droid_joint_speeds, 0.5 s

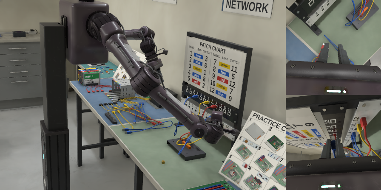R joints 21 54 -51 49 15 68 153, 566 -398 238, 67 75 0, 0 1 -100, 11. L joints 55 37 -63 107 -74 -29 93, 489 45 287, 28 -32 -90, -76 -64 -1, 23. Torso joints 923. Base. Camera -369 -1570 805, 40 86 -31, 91 -41 4

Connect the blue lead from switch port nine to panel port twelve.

[0.24, -0.17, -0.11, -0.29, -0.13, 0.08, -0.06, 1.00, 0.00, 0.00, 0.00, 0.00, 0.00, 0.00, 0.00, 0.79, 0.000, 0.000, 0.000, 0.000]
